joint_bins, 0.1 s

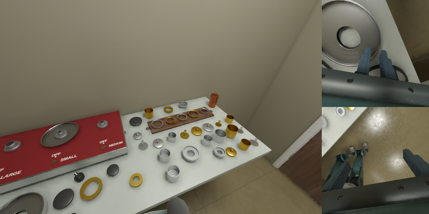R joints 129 77 -98 106 -73 116 -148, 357 -401 384, 0 0 -100, 0 -100 0, 110. L joints 72 133 -111 126 -101 55 -112, 103 512 75, 1 0 -100, -96 28 -1, 19. Torso joints 478. Base. Camera 115 9 570, 79 8 -60, 11 -99 0

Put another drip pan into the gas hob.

128 128 128 128 128 128 128 255 128 129 127 128 128 127 128 44 128 128 128 128
